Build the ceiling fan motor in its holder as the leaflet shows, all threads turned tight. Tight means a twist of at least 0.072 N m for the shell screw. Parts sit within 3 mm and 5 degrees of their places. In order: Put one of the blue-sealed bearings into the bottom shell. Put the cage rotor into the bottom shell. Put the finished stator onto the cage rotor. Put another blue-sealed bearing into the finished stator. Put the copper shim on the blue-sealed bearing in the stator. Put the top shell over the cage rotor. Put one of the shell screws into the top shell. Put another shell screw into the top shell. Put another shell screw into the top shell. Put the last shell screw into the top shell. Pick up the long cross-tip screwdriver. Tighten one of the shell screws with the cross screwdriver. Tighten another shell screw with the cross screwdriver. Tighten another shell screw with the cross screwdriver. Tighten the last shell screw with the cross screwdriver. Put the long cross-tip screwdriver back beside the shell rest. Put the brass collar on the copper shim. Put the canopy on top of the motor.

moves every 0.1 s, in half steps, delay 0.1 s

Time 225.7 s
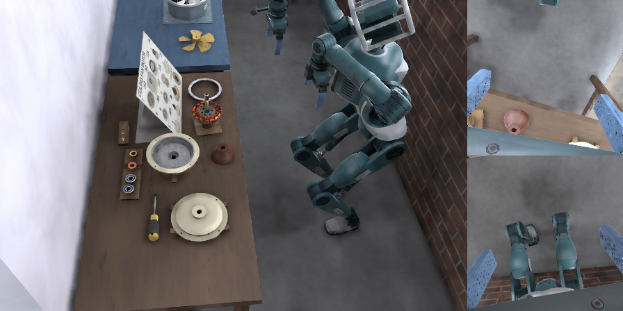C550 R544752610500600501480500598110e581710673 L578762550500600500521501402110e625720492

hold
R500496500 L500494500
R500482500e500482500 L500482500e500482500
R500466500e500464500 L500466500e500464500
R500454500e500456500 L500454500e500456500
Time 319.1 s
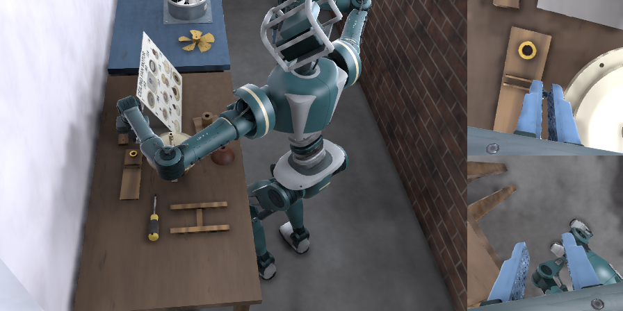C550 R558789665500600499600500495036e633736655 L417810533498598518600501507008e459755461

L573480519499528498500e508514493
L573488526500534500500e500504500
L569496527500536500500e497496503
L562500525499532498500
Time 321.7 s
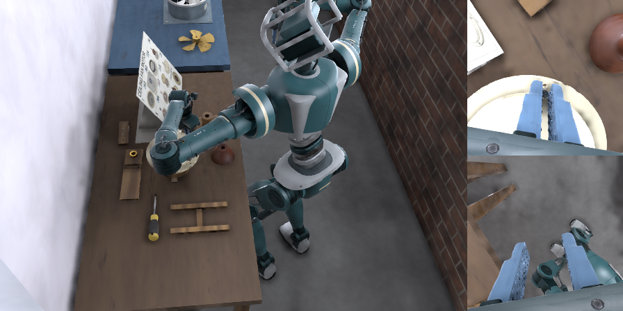C550 R558789665500600499600500495036e633736655 L464816547511598514578500437008e456753465

L503512501
L500512500
L498510501
L500510500
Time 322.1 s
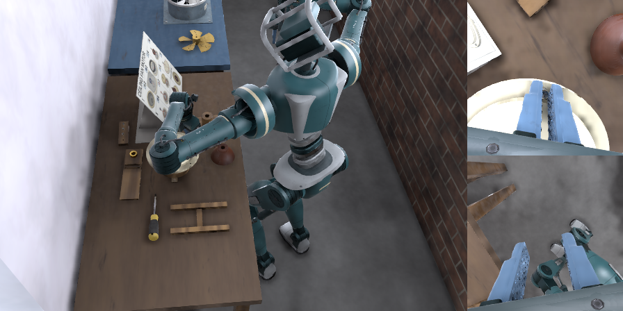C550 R558789665500600499600500495036e633736655 L464819548511598514578500437008e455753465

L500512500
L500508500
L500500500
hold
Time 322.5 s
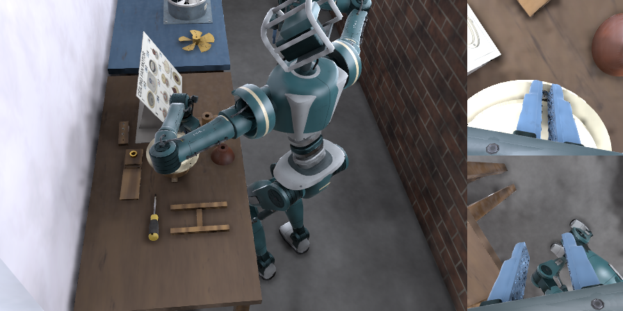C550 R558789665500600499600500495036e633736655 L464820548511598514578500437008e455753466

hold
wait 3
L500500500500500500510
L500500500500500500509
hold
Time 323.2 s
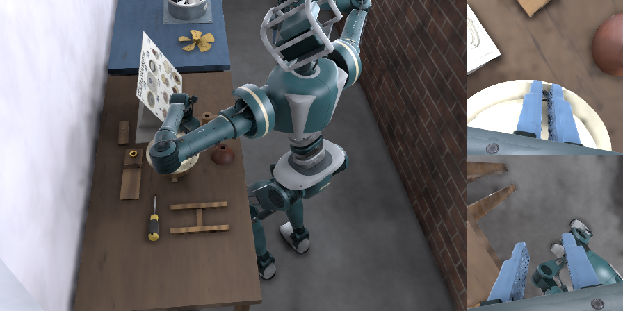C550 R558789665500600499600500495036e633736655 L464820548511598514578500437008e455753466

hold
hold
hold
L498486501
L496472499
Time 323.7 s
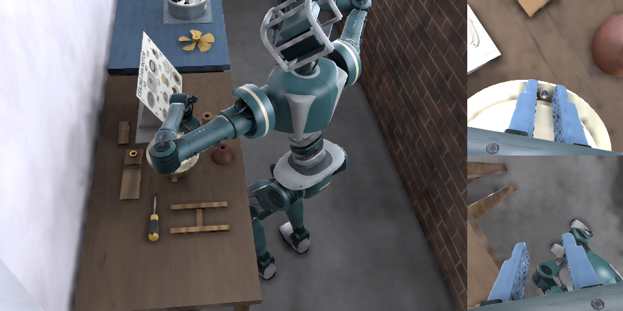C550 R558789665500600499600500495036e633736655 L464820548511598514578500437017e455753466

L491460499500496500500
L484454501501490497500
L471464503501484497500
L461478502501480497504
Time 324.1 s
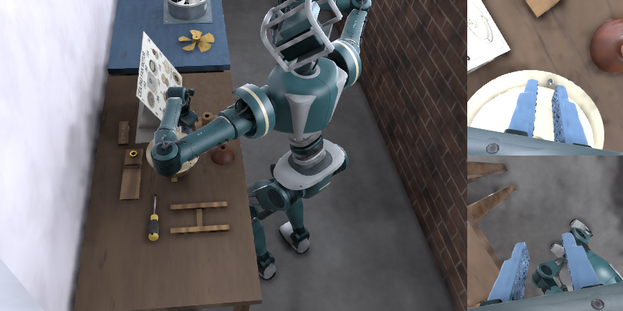C550 R558789665500600499600500495036e633736655 L461811548511598515581500441017e456753464

L443490499503472497500
L429496493506464498500
L434498489506466498500
L441498487504472499500
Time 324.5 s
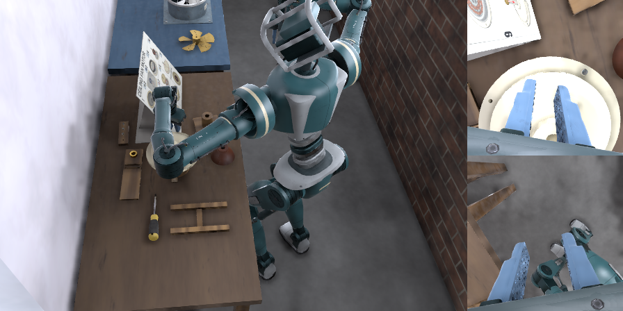C550 R558789665500600499600500495036e633736655 L448808547509598520592500461021e458754462

L438500484504470499500
L430502482504466499500
L421504481506464500500
L416506480506462500500e505506496
